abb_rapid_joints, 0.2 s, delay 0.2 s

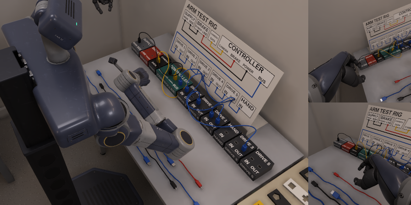R joints 10 51 -83 119 16 -84 90, 345 131 128, -3 47 -88, 98 21 8, 15, tips 14 26 124, 15 68 125, 6 43 74, -10 40 66, -21 39 60. L joints 92 79 -44 91 99 -99 7, 379 442 312, 0 -35 -94, -100 -1 0, 15, tips 15 -26 124, 15 -68 126, 7 -44 74, -10 -40 66, -21 -39 59. Torso joints 537. Base. Camera -115 -774 1117, 35 57 -74, 85 -53 0
T_ROB_R: MoveAbsJ [10.0,50.8,-82.7,119.3,16.5,-83.7,89.8], vmax, fine, tool0;
T_ROB_R: g_MoveTo 15.1;
T_ROB_R: Set_thumb [14.5,25.5,124.1];
T_ROB_R: Set_index [15.3,67.9,125.2];
T_ROB_R: Set_middle [6.4,43.3,74.0];
T_ROB_R: Set_ring [-9.7,40.1,66.1];
T_ROB_R: Set_little [-21.4,39.3,59.6];
T_ROB_L: MoveAbsJ [92.2,79.1,-44.1,91.1,98.6,-98.9,6.9], vmax, fine, tool0;
T_ROB_L: g_MoveTo 15.0;
T_ROB_L: Set_thumb [14.5,-25.9,124.1];
T_ROB_L: Set_index [15.2,-68.2,125.6];
T_ROB_L: Set_middle [6.6,-43.7,74.4];
T_ROB_L: Set_ring [-9.8,-40.0,66.0];
T_ROB_L: Set_little [-21.0,-39.4,59.5];
Set_torso [537.2];
Set_base [0.0,0.0,0.0];

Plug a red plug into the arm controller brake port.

T_ROB_R: MoveAbsJ [1.2,39.5,-85.6,108.4,-1.0,-75.0,108.4], vmax, fine, tool0;
T_ROB_R: g_MoveTo 14.7;
T_ROB_R: Set_thumb [14.7,24.9,124.1];
T_ROB_R: Set_index [15.1,68.3,125.1];
T_ROB_R: Set_middle [6.3,42.6,73.4];
T_ROB_R: Set_ring [-9.8,40.1,65.9];
T_ROB_R: Set_little [-20.8,39.3,58.9];
T_ROB_L: MoveAbsJ [92.1,79.2,-44.0,91.1,98.6,-98.9,7.0], vmax, fine, tool0;
T_ROB_L: g_MoveTo 14.6;
T_ROB_L: Set_thumb [14.7,-25.5,124.3];
T_ROB_L: Set_index [15.1,-68.2,125.6];
T_ROB_L: Set_middle [6.5,-43.9,74.5];
T_ROB_L: Set_ring [-9.9,-39.9,66.0];
T_ROB_L: Set_little [-21.6,-39.4,58.9];
Set_base [0.1,0.0,0.0];
